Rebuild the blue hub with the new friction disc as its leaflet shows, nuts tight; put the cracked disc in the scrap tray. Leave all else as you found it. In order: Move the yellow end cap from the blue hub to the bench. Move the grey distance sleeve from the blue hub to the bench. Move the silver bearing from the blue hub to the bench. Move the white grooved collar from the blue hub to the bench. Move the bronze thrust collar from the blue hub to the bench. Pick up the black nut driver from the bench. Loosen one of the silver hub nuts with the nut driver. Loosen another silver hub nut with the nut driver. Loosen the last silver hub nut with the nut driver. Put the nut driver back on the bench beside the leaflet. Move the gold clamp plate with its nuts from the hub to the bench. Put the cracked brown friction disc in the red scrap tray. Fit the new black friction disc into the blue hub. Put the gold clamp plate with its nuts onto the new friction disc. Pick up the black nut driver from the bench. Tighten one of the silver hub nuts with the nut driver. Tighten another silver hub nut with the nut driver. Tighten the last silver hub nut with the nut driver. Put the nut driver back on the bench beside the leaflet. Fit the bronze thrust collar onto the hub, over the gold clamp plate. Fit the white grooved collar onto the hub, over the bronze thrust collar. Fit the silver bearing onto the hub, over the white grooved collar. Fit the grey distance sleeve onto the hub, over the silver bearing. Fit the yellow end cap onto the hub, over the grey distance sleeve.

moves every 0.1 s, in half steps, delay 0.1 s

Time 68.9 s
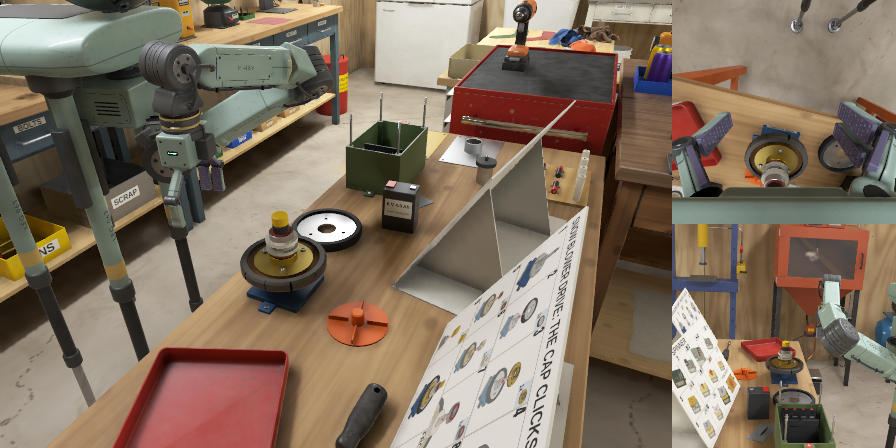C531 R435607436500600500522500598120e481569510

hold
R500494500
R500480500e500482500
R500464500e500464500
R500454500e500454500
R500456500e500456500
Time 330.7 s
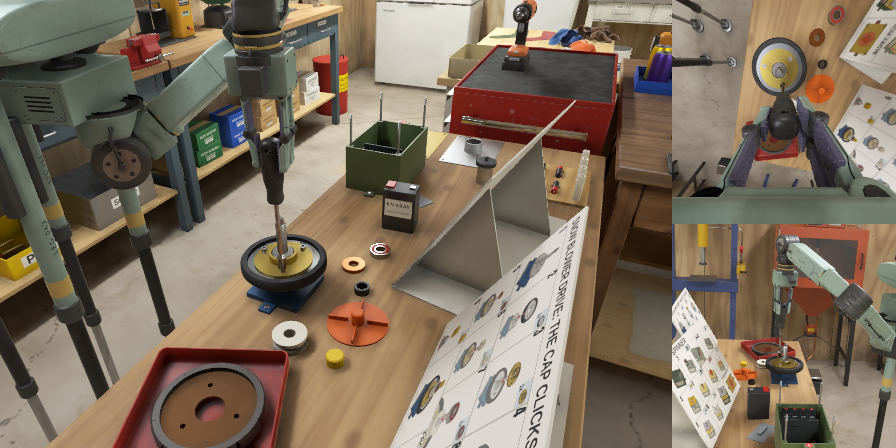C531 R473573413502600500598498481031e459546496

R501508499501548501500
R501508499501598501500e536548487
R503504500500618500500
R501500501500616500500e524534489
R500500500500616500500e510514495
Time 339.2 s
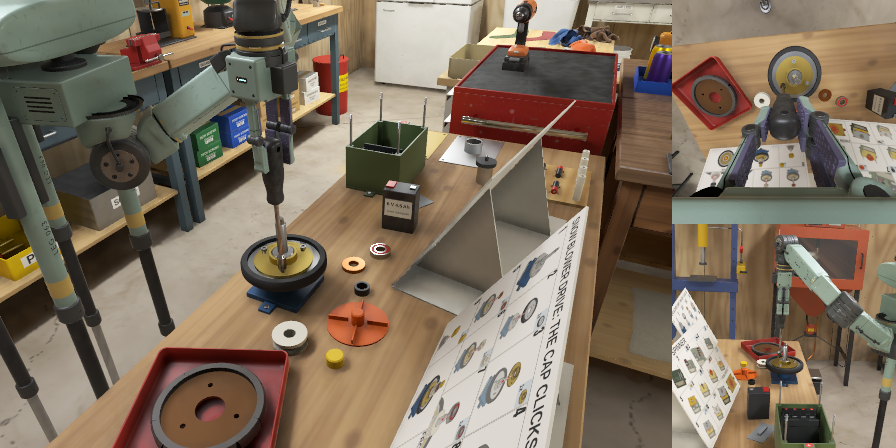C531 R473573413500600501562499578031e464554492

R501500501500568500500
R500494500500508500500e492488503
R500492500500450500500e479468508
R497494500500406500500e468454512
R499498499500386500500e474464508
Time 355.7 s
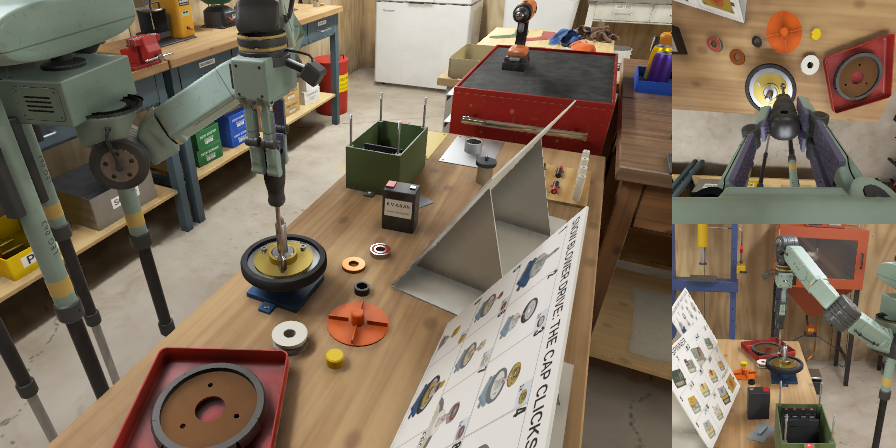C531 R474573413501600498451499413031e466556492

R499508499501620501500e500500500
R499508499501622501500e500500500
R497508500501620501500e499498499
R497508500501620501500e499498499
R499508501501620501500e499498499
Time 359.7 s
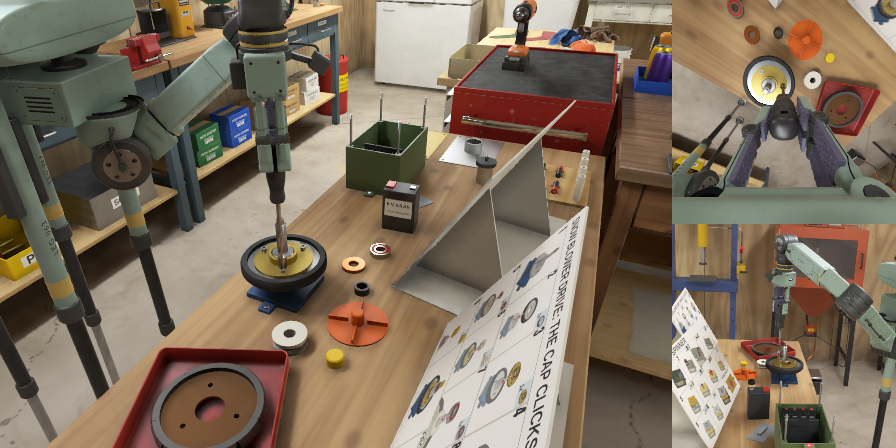C531 R474572413501600498510498400031e458546496

R497500503501384499500e500500500
R496500502500384500500e500500497
R497500500500390500500e501502499
R497508500500432500500
R500514500500474500500
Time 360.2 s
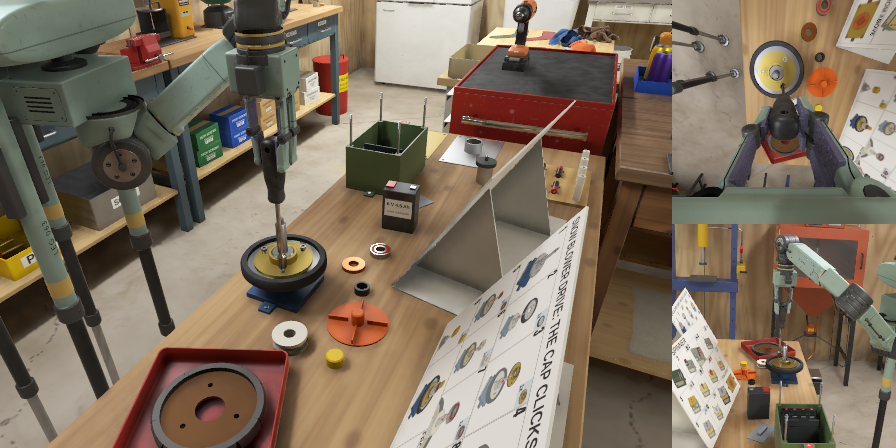C531 R474573414502600500596498471031e458546496

R500510500
R500508500
hold
hold
R504508498501550501500e525532493
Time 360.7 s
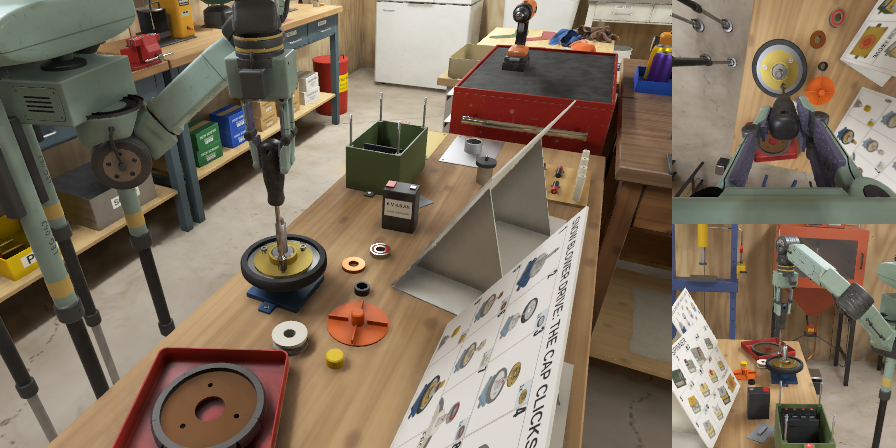C531 R473574414502600501598498483031e458546496

R504508498500600503500e540554485
R506508497500620503500e539556484
R504508498499622501500e528542487
R503508497499620501500e517524493
R501508496500622503500e508512497
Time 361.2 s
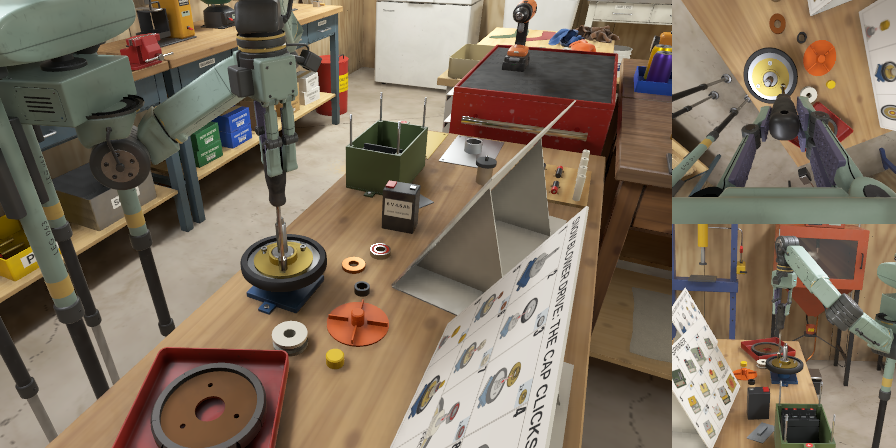C531 R474574413502600499557498418031e465555493

R501508496500622503500e504506496
R501508496500624503500e503506497
R501508499500622503500e504506498
R499508499501620501500e503504500
R497508500501622501500e501502499
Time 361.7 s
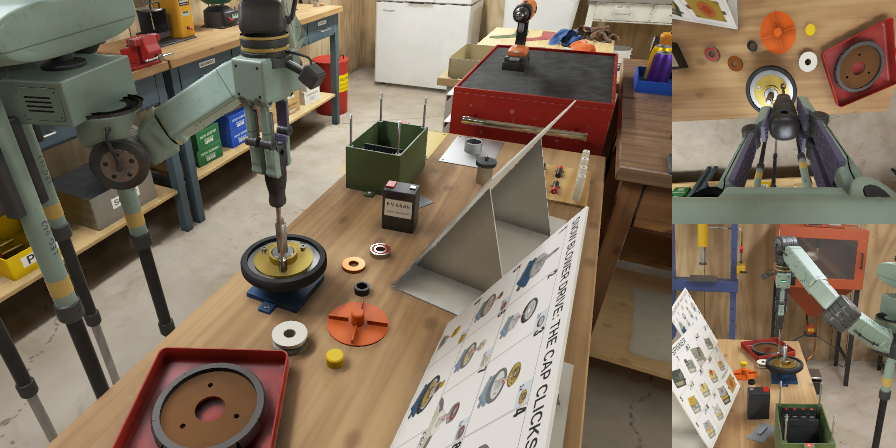C531 R474574412500600498440498420031e466556492

R496508499501620501500e500500497
R497508497501622501500e500500497
R497508497501620501500e500498494
R499508499501622501500e500498497
R499508501501618501500e500500500
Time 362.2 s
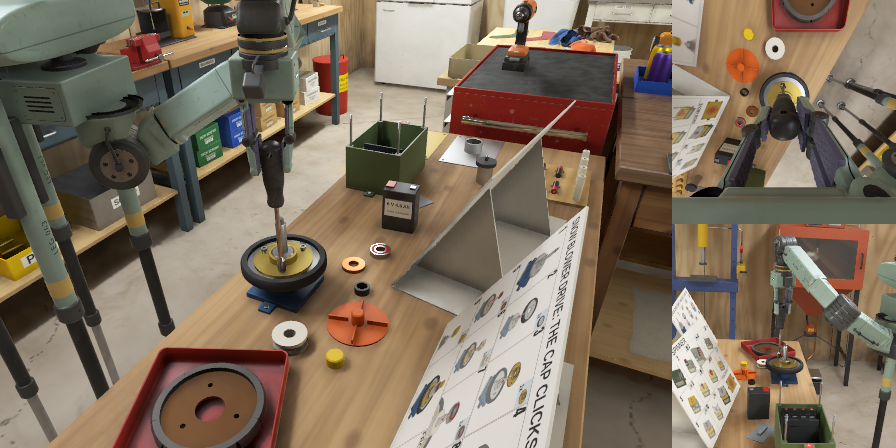C531 R473574412499600499402499518031e466556491

R499508501500594500500e499498501
R500508500500568500500e499500504
R500508503501558501500e500500503
R500508503501556501500e500502503
R500508503501556501500e499502504
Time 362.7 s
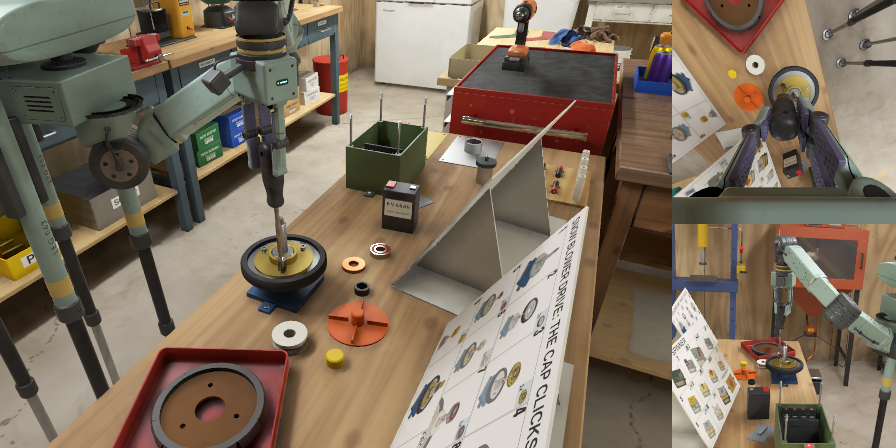C531 R473574412499600501439499579031e465555491

R500508503501556501500e499500501
R499508501501554501500e500500503
R497508503501554501500e500502503
R499506501501554501500e501504501
R500502503501554501500e500502500
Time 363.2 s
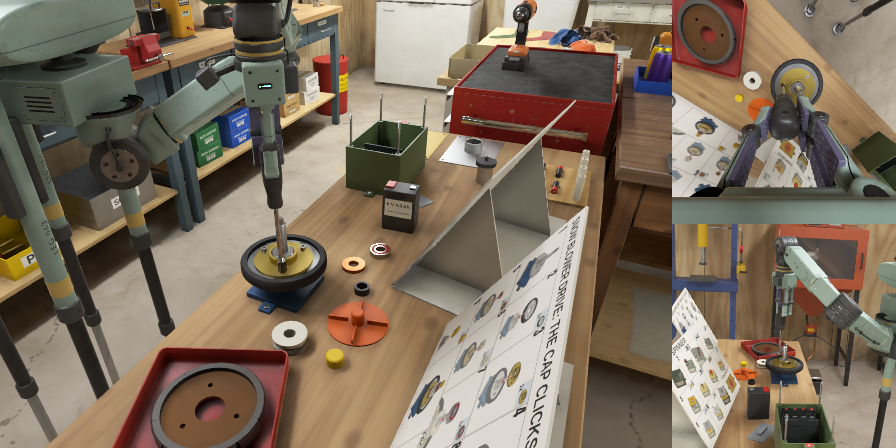C531 R472575413500600501484499599031e465555492

R499498501501554501500e500498500
R499498501501554501500e500498500
R499498501501554501500e499498499
R499498501501554501500e499498499
R499498501501552501500e500500500
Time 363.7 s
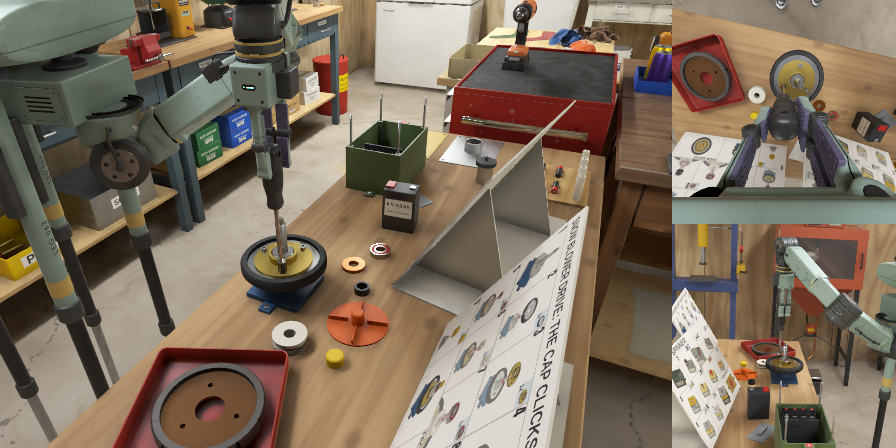C531 R472575413500600501534499594031e465555492

R501498501501552501500e500500500
R501498501501554501500e500500500
R501498501500556500500e500500500
R500498503500556500500e500502503
R502498504500552500500e500502503
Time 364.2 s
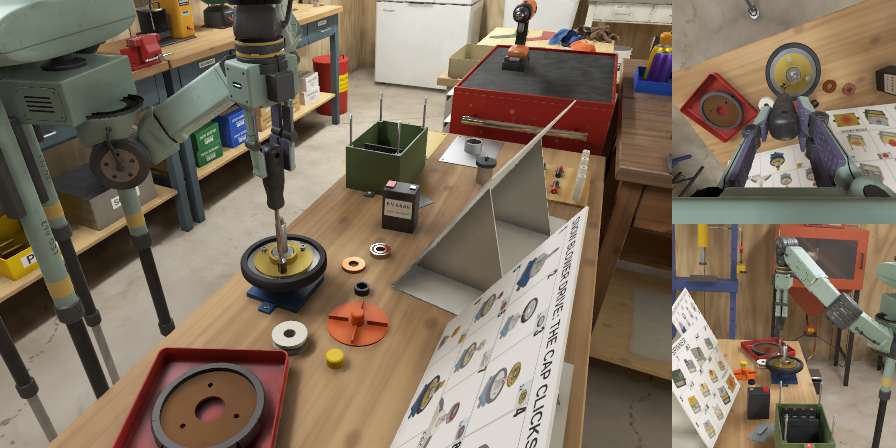C531 R473575413500600502573499568031e465554493

R502498504500542500500
R501498501500530500500e500502500
R501498501501524499500
R500498503501522499500
R500498503501520499500e500500503
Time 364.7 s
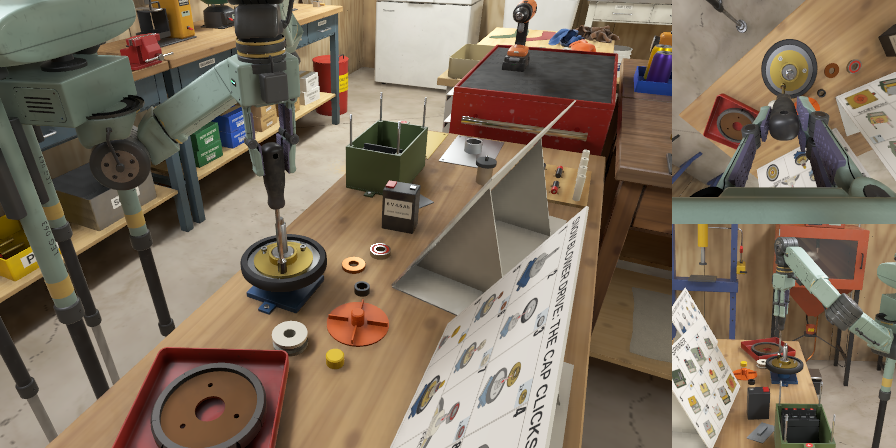C531 R473575414500600501590499544031e465555493

R500498503501520499500
R501498501501514499500
hold
R500498500501506499500
hold
R499498501501504499500
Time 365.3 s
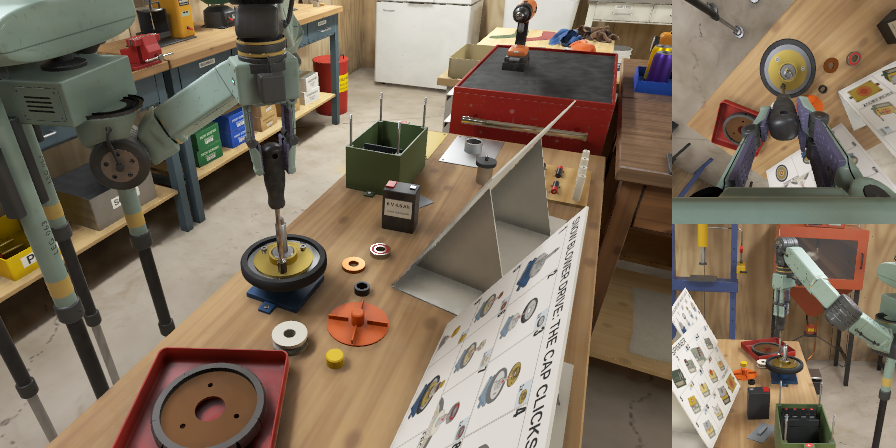C531 R473575414500600501593499536031e465556493

R499498501501498499500
R499496501501494499500
R499482501500494500500e489480501
R497466503500490500500e480466501
R497472500501452499500e472458504
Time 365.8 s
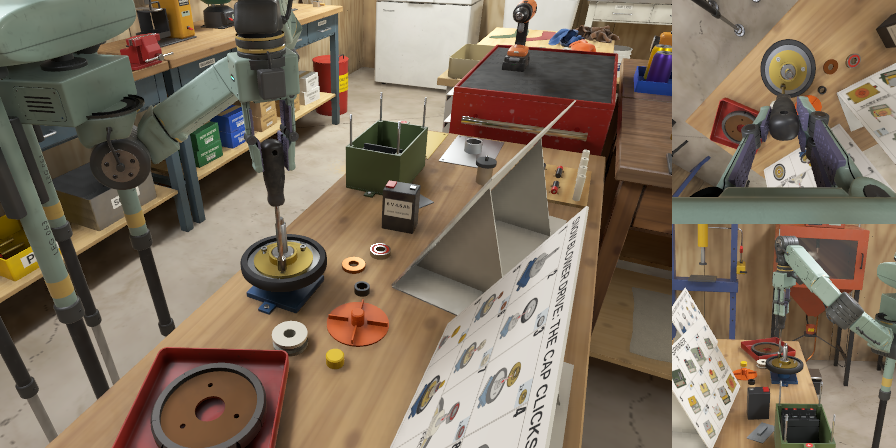C531 R473572414500600501592499539031e464554493

R500492497501410499500e469460510
R504500498500388500500e479474505
R507500498500388500500e493494502
R510500498499388499500e501500499
R513500498499388499500e501502499
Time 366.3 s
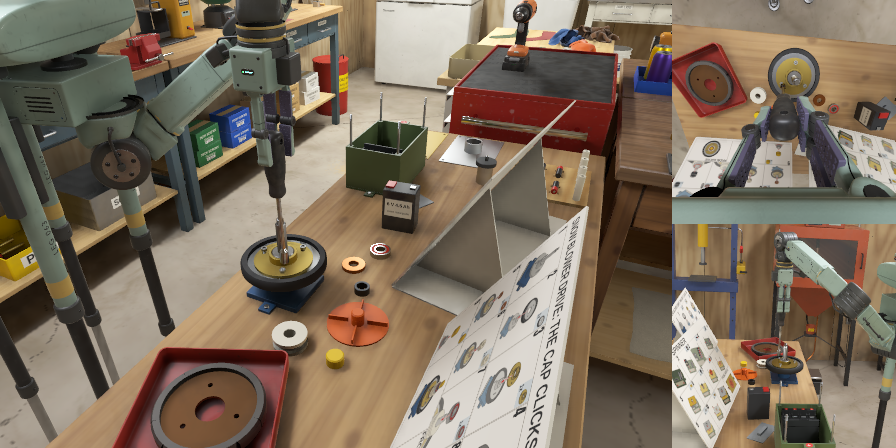C531 R474570414500600502529498596031e459546494

R516498501499386501500e501502499
R516498503499386501500e501502501
R516500506500388500500e499500504
R519500509500384500500e499500507
R519500512500386500500e498500509
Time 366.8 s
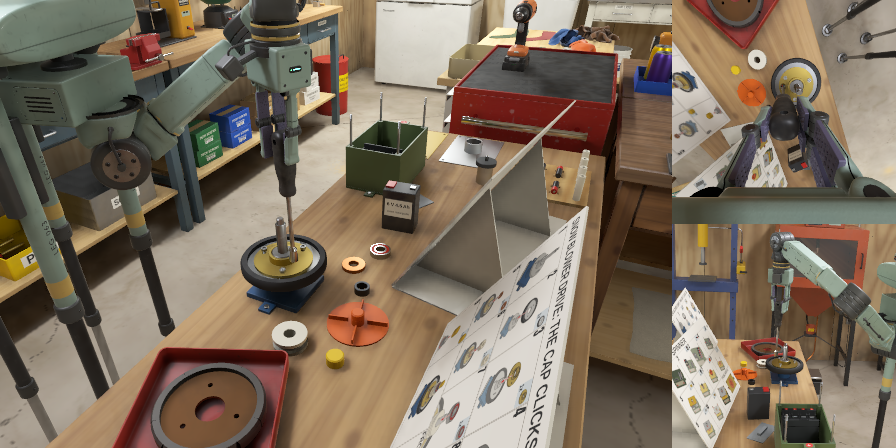C531 R478570414499600500431499572031e459546494

R519500515500386500500e498500511
R516498518500386500500e495500514
R515498519500386500500e495500517
R511500521500386500500e494500519
R508500521500388500500e493500520
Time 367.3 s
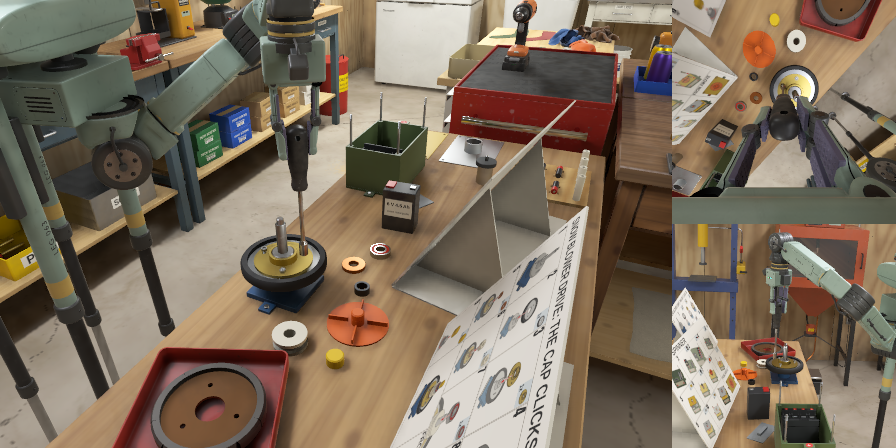C531 R483570419499600498404499473031e458546498

R505498524500388500500e493498520
R503498524501386501500e491498522
R500500524501384501500e493498520
R498500520500388500500e491500519
R497498519500388500500e492500517
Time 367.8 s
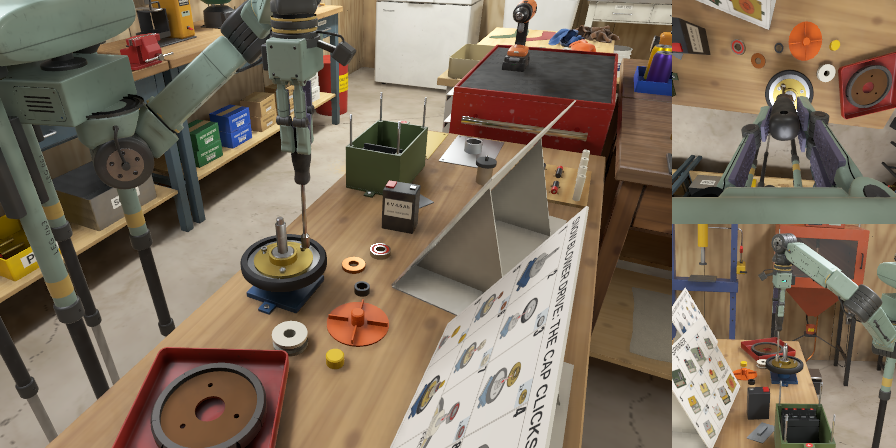C531 R483570425501600498476499403031e456546503

R494498519499384501500e492500515
R492500515500386503500e494500513
R493500510501386501500e495498509
R493498507501386501500e497498506
R495500506500392500500e499500504
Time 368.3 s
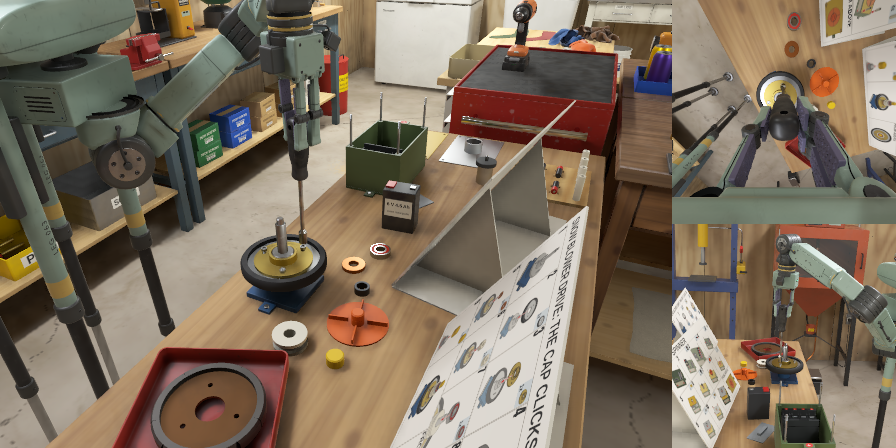C531 R482570429502600499574498433031e454546507

R497500503500434500500e499502501
hold
hold
R500500500500500500500
R500500500
R500500500500496500500
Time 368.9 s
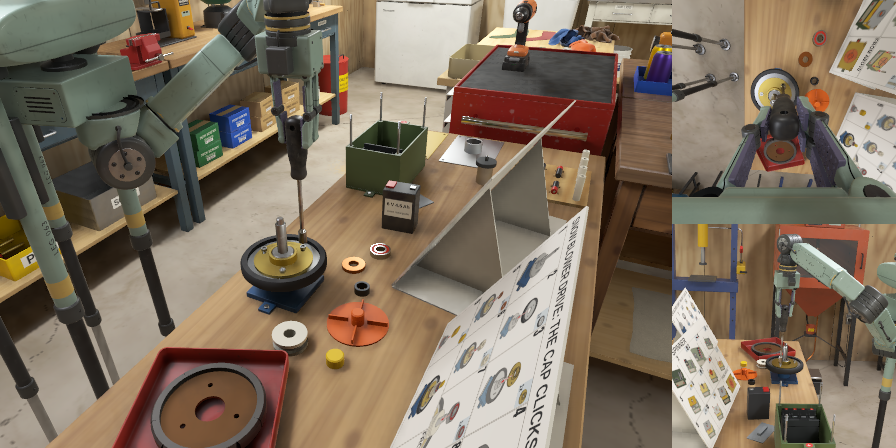C531 R481570429502600500595498468031e454546508

R499500499500480500500e503500497
R499502499503462500500e505502494
R500506497503460500500e504500493
R498508496501464501500e503500494
R499510499501478501500e503504500
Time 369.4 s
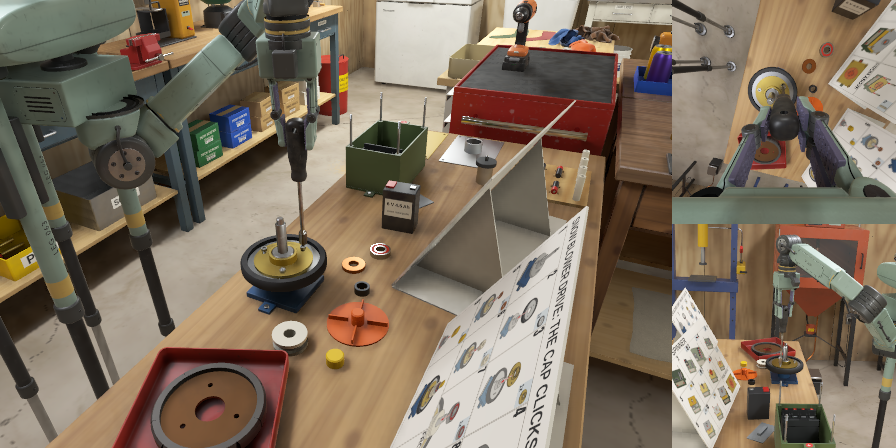C531 R481571429502600502600498492031e454546507

R500514500
R500510500
hold
hold
R501508499500508500500
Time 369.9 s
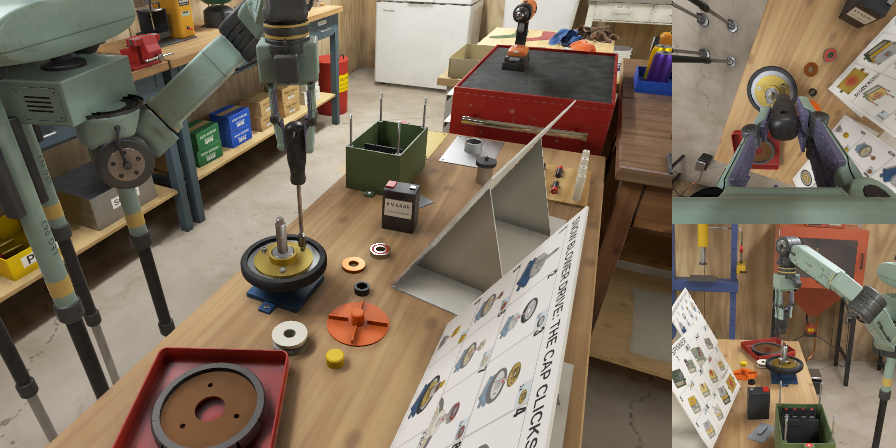C531 R481572429501600502600499499031e455546507

R503508500500550500500
R503508500499596501500
R503508500499616501500
R503508500499620501500e525536499
R503508497499620501500e513520501
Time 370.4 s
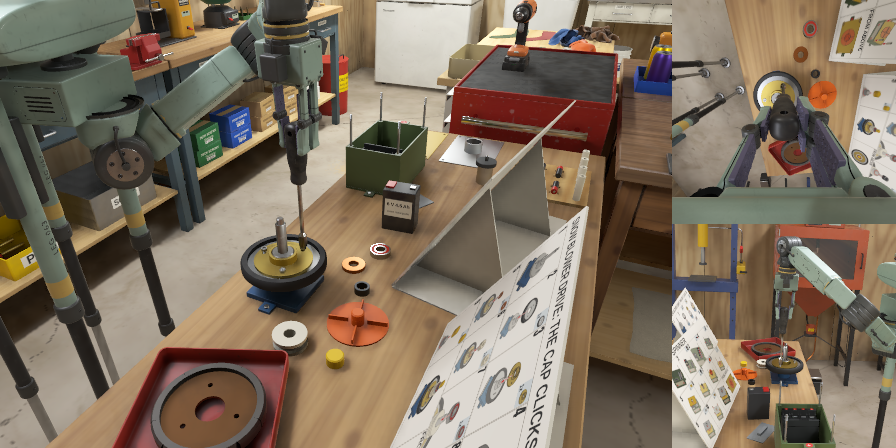C531 R481572429503600501577499437031e460553506

R501508499499622501500e506512503
R501508499500620500500e506512503
R501508499500622500500e506512503
R501508499500620500500e504508501
R501508499500620503500e503506500
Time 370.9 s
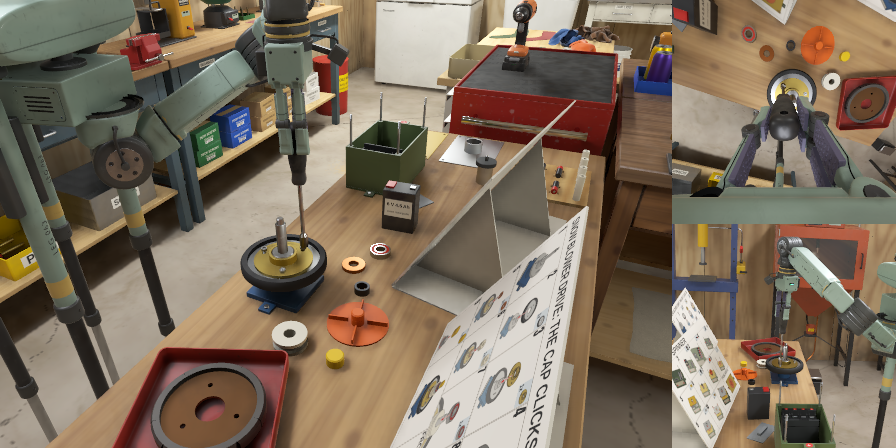C531 R481572428502600498477499403031e462556506

R500508497500620503500e503504500
R500508497501622501500e503504500
R499508499501622501500e501502499
R499508499500618503500e500500500
R500508500500620503500e500500500
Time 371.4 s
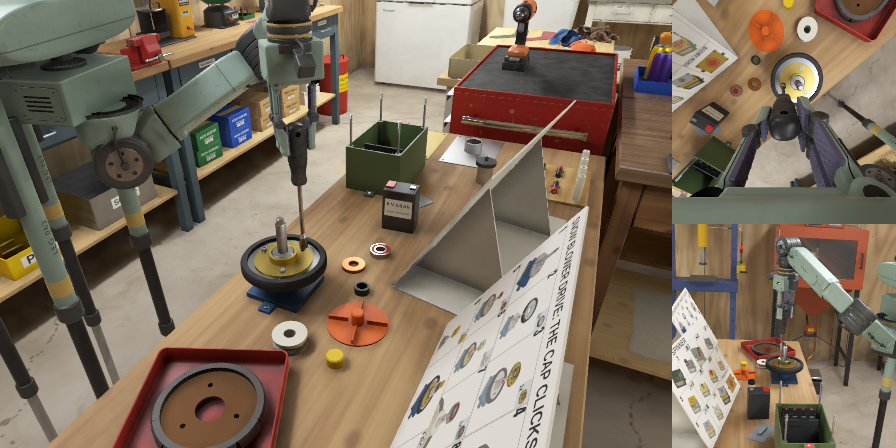C531 R481573428500600498403499478031e462556505

R499508501500622503500e499498499
R499508501501620501500e497498500
R499508501501618501500e499496499
R499508501501622501500e499494499
R499508501501620501500e497494500
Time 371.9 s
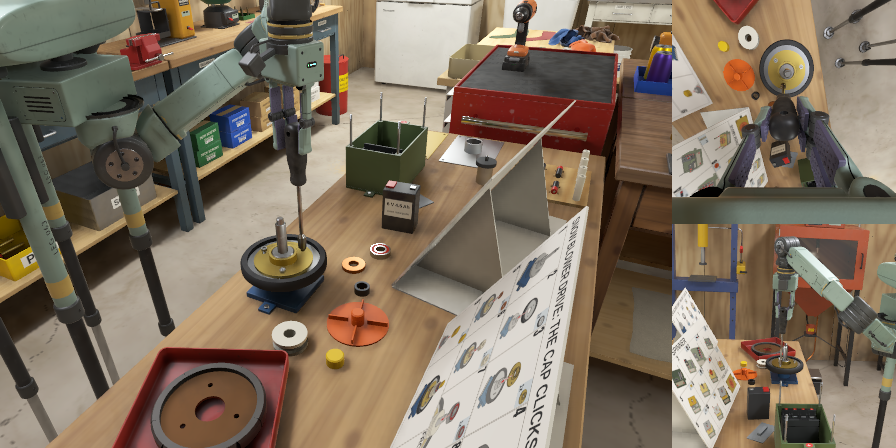C531 R481573428498600499436499577031e461555505

R500508503501622501500e497496500
R500508503501622501500e497498500
R500508503501622501500e497498500
R500508503501618501500e499500501
R503508503501622501500e500500503
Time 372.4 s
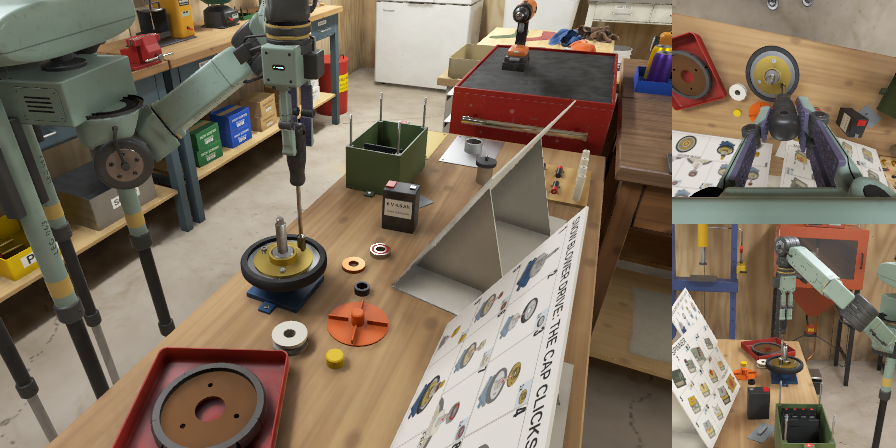C531 R480573428499600501541499591031e460553505

R503506503501614501500e500500503
R501500501500564500500
R501494501501508499500e490486499
R500492500501450499500e476466503
R499492499500406500500
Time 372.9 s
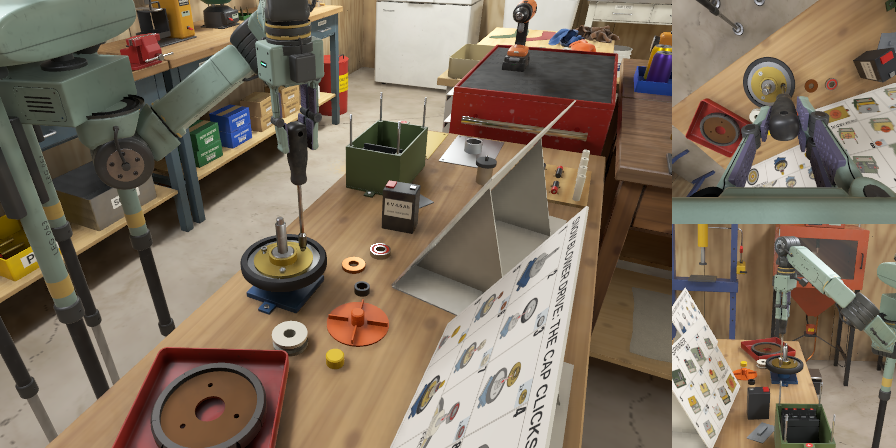C531 R481572429500600503582498557031e459552505

R499498499500388500500e478474504
R499500499500382500500e490492502
R501500499500384500500e499500501
R501498499500386500500e500500503
R501500499500384500500e500500503
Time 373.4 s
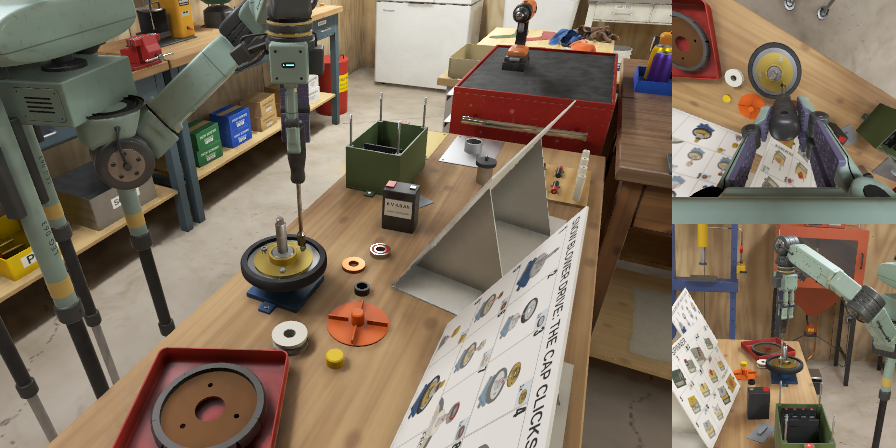C531 R481572428498600502491498600031e455546506

R501500499500380500500e499500504
R501500499500382500500e499502504
R501498499500382500500e499502504
R501500499500382500500e499500504
R500500500500384500500e497500506
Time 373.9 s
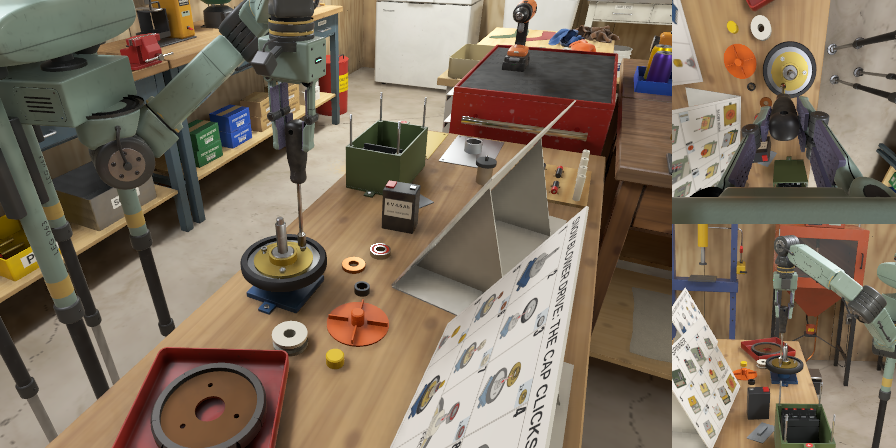C531 R481572428498600499407498537031e454546507

R501500501500382500500e497500506
R501498501500384500500e499500504
R501498501500384500500e499500501
R501500501500382500500e499500501
R501500501500382500500e500500500
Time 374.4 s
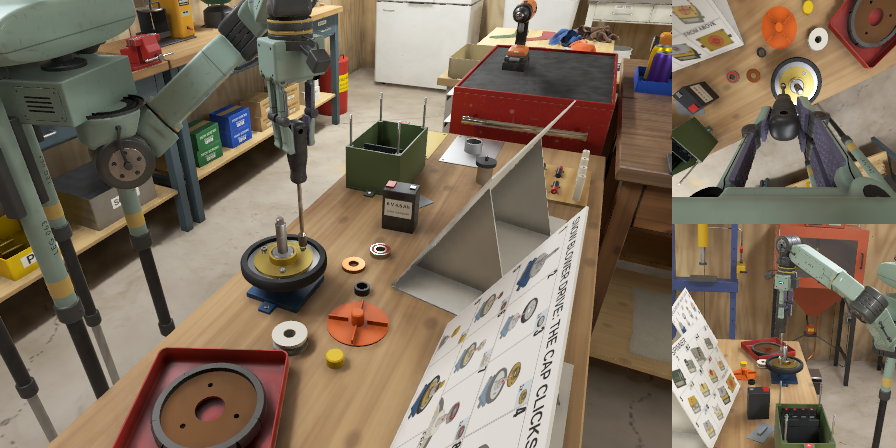C531 R481572428500600497424498434031e454546508

R501500501500382500500e500498500
R500500503501386501500e501500499
R500500503501384501500e500500497
R499500501500384500500e500500497
R499498501500382500500e503500497
